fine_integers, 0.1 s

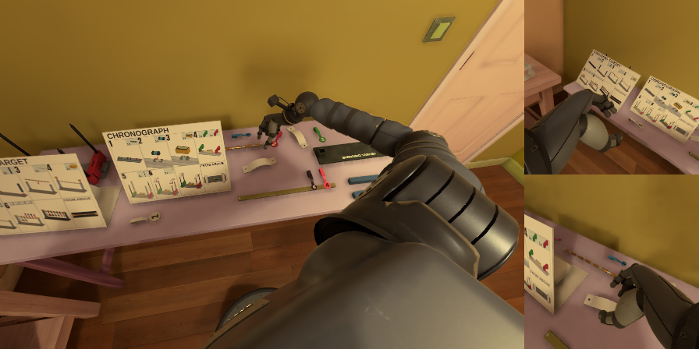R 530 -408 148, 1 52 -85, 93 -31 -18, 32, tips 15 14 125, 15 79 126, 6 43 74, -10 40 66, -21 39 59. L 428 332 277, 20 -79 -58, -97 -25 1, 38, tips 15 -20 124, 24 -73 126, 6 -73 125, -10 -40 66, -21 -39 59. Base. Head -40 54. Camera 106 -47 710, 44 -37 -81, -64 -76 0
52983,-40757,14820,-21906,-15052,-4378,3241,1512,1380,12459,1500,7905,12579,604,4337,7414,-976,4007,6607,-2150,3928,5927,42774,33157,27683,18825,-14492,9693,3783,1452,-2027,12423,2391,-7297,12557,599,-7322,12544,-974,-4032,6598,-2145,-3935,5946,0,0,0,-7000,9504

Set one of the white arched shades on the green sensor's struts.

52781,-42258,10379,-22325,-15474,-4842,2075,1512,2380,12359,1600,6605,12379,604,4337,7214,-976,4007,6407,-2123,3921,5868,42757,33150,27679,18821,-14490,9694,3789,1416,-1963,12424,2388,-7302,12554,577,-7322,12548,-978,-4047,6599,-2119,-3930,5912,-1,0,4,-7000,9504
